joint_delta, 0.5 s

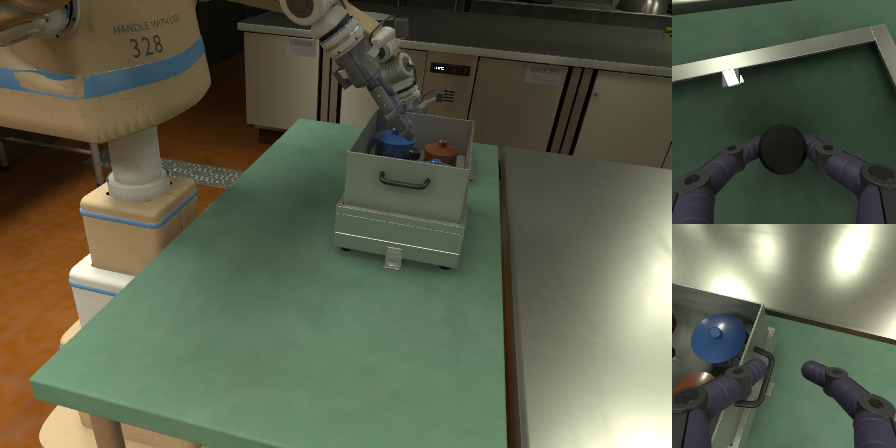R joints 118 17 -110 92 -59 -11 -116, 569 -116 1081, 63 14 -76, 21 -98 0, 28, tips 0 -22 146, 0 22 147. L joints 81 43 -119 48 -25 12 -166, 595 483 827, 53 -6 -85, -10 -99 0, 25, tips 0 21 145, 0 -21 146. Torso joints 517. Base. Camera 640 -889 1343, -19 85 -50, 97 25 6

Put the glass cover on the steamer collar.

R500502500502500499501501t500500500i500501500 L527517499533482489500486t500490497i500517494 B500500500
